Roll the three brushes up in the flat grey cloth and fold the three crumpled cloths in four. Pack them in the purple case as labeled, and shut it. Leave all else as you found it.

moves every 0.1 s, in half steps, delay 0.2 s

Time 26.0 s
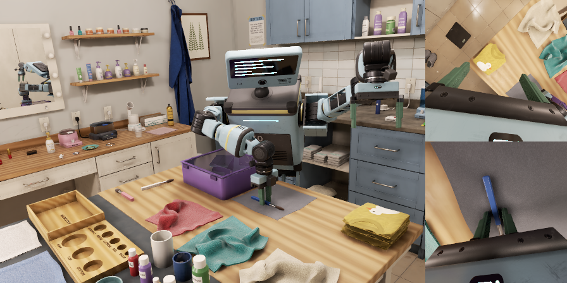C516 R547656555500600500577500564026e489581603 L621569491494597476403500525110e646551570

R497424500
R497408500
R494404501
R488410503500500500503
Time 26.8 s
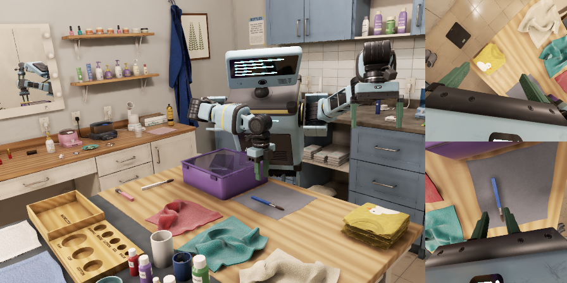C516 R543627556500600500577500564033e485566606 L621569491494597476403500525110e646551570

R417482522e429484533
R406494526e421490540
R402498528500498500500e419494546
R402500528
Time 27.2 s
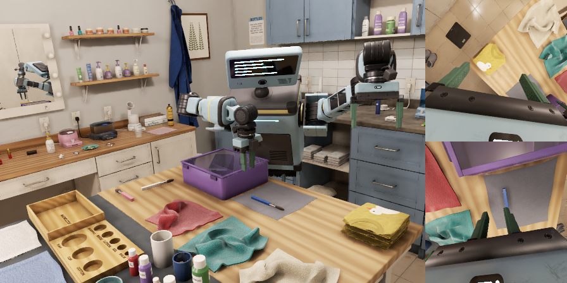C516 R529619560500600500577500564033e472561612 L621569491494597476403500525110e646551570

R402500528
R401500530
R401500530
R402500528502498501503e440508558
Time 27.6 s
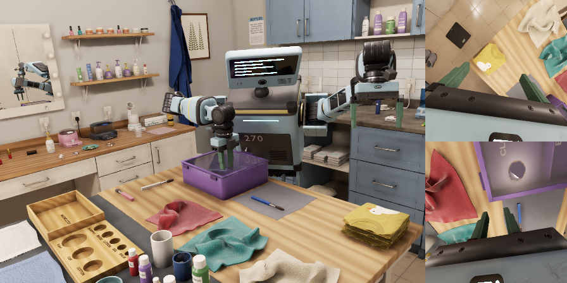C516 R505619567500600500576500565033e451561626 L621569491494597476403500525110e646551570

R402500528e446506560
R402500528e451506560
R401500530e454508563
R402498528
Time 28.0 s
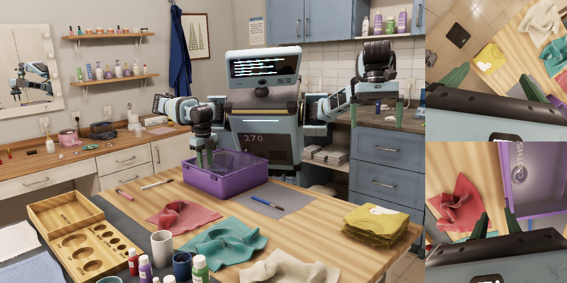C516 R484619573500600500575500566036e439563639 L621570491494597476403500525110e646551570

R401502530500498500500
R402500528
R401500530
R402500528
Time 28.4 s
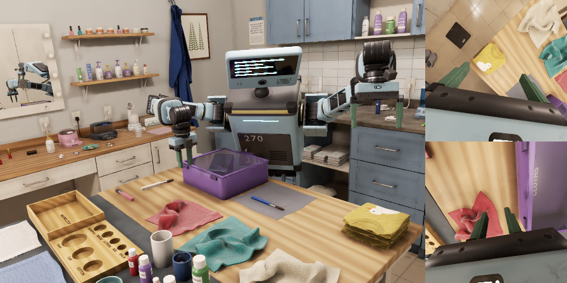C516 R462619580500600500575500566036e431567652 L621569491494597476403500525110e646551570

R402500528e480510548
R402500528502498501500e485506542
R402498528
R402502528
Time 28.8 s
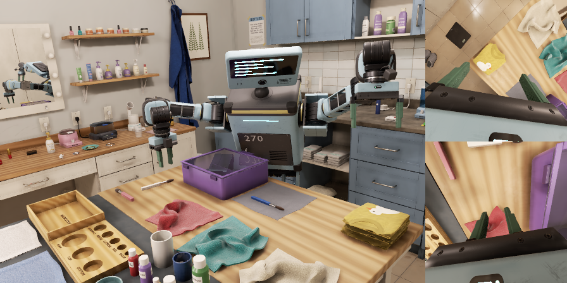C516 R444619585500600500575500566036e427569661 L621569491494597476403500525110e646551570

R402510525
R406520521
R412532515
R415542512
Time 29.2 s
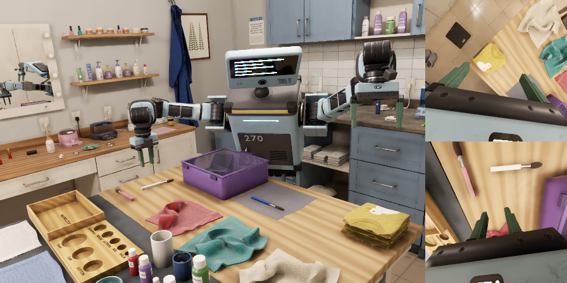C516 R423620591500600500574500567036e424572668 L621569491494597476403500525110e646551570

R415552508e499514494
R420556506e501512486
R435548503
R456536501
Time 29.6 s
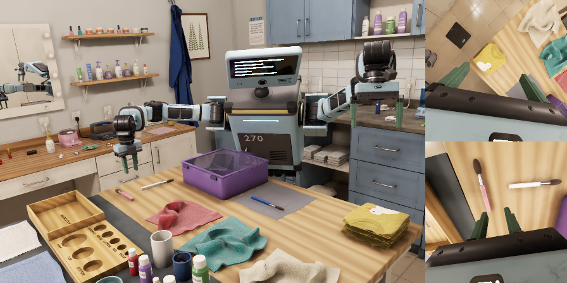C516 R404628594500600501574500567036e423576669 L621569491494597476403500525110e646551570

R477518500
hold
hold
hold
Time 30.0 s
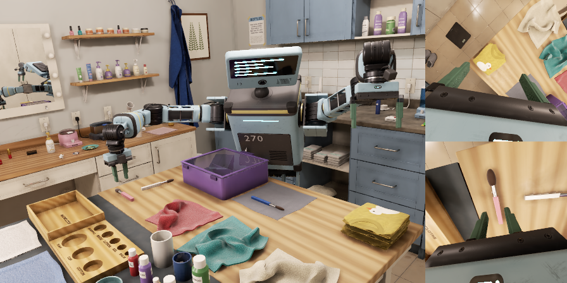C516 R393636595500600501574500567036e424579666 L621569491494597476403500525110e646551570

R500512500
R501526498498500499500
R503542500
R503552500500502500500
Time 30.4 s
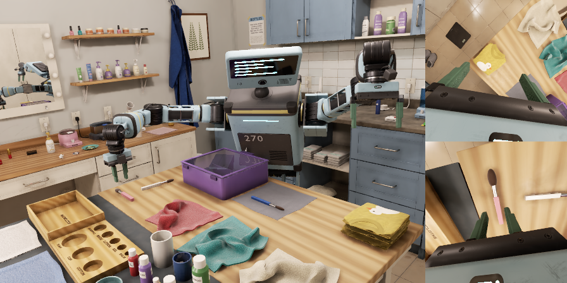C516 R393638595499600500574500567036e424580666 L621569491494597476403500525110e646551570

R502556501500504500500
R501554498
R500544500
R503532500
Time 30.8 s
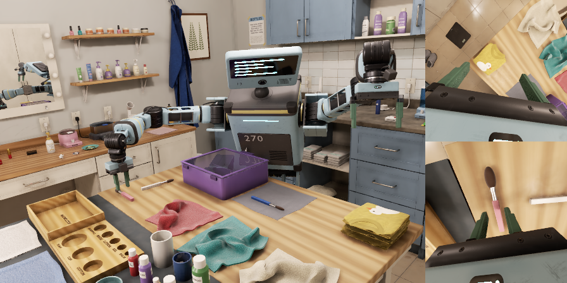C516 R394648595500600500575500566036e424583665 L621569491494597476403500525110e646551570

R503516500
R500506500
hold
R500500500
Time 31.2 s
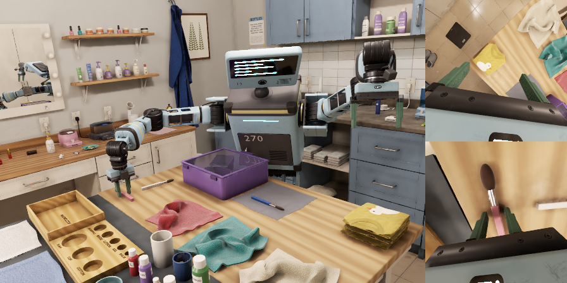C516 R394655595500600500575500566036e424585665 L621569491494597476403500525110e646551570

R500500500500502500496
hold
R500500500500500500496
hold
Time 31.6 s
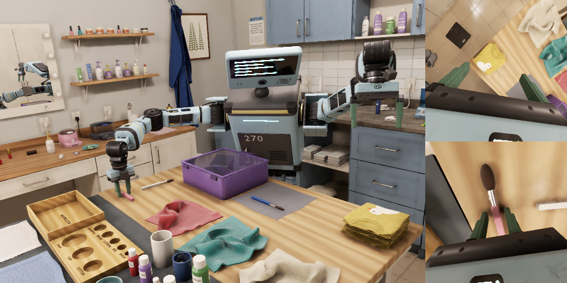C516 R394655595500600500576500565032e424585665 L621569491494597476403500525110e646551570

R500500500500500500496
hold
R500500500500500500496
hold
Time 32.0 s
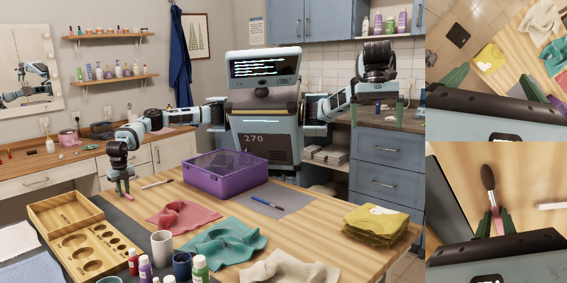C516 R394655595500600500576500565024e424585665 L621569491494597476403500525110e646551570

R500500500500500500496
hold
R500500500500500500496
hold
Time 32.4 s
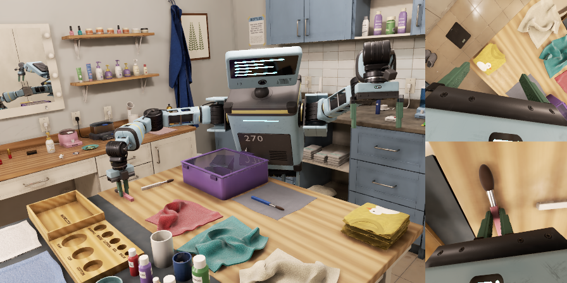C516 R394655595500600500576500565017e424585665 L621569491494597476403500525110e646551570

R500500500500500500496
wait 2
R504478501500500500505
R506454502
R510428503
R518416503e499466514 Le500498500
R530414503e499466514
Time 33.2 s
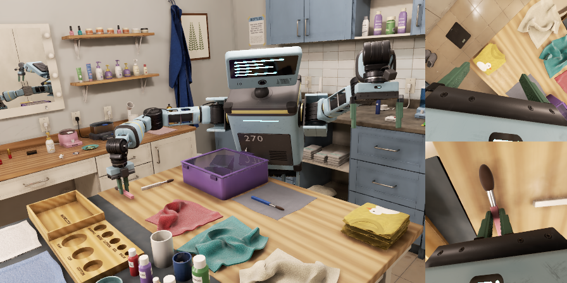C516 R394650595500600500576500565016e423584666 L621569491494597476403500525110e646551570

R546426500501500498500e500474513
R562442495e501478511
R577454492
R589462490500502500500
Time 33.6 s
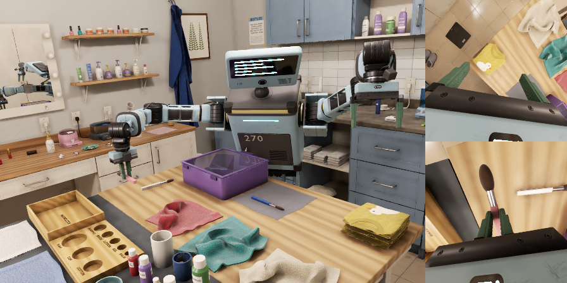C516 R401633595500600500576500565016e423577670 L621569491494597476403500525110e646551570

R593466488
R594470487
R592472485
R593476484e510478475
